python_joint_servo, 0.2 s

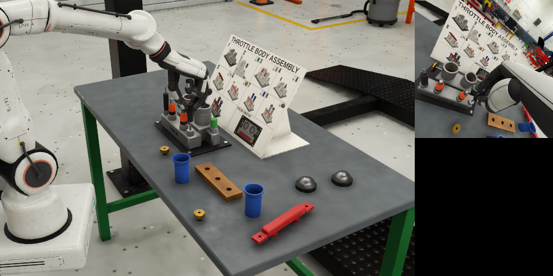R joints -39 -12 121 -36 43 28, 478 289 157, 4 2 -100, 97 26 4, 8, tips 21 51 176, 34 80 178, 8 82 178, -15 61 80, -31 60 72. Torso joints 360. Base. Camera 401 -1045 764, 9 87 -48, 99 -10 0
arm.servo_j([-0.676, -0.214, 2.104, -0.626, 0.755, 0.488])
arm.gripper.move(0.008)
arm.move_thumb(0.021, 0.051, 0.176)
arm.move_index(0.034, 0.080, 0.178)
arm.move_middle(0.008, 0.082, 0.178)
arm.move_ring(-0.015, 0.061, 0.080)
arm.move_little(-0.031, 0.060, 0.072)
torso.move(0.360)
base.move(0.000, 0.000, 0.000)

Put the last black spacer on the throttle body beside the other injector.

arm.servo_j([-0.675, -0.197, 2.149, -0.646, 0.686, 0.555])
arm.gripper.move(0.000)
arm.move_thumb(0.022, 0.058, 0.174)
arm.move_index(0.033, 0.076, 0.177)
arm.move_middle(0.008, 0.078, 0.176)
arm.move_ring(-0.015, 0.061, 0.079)
arm.move_little(-0.030, 0.059, 0.073)
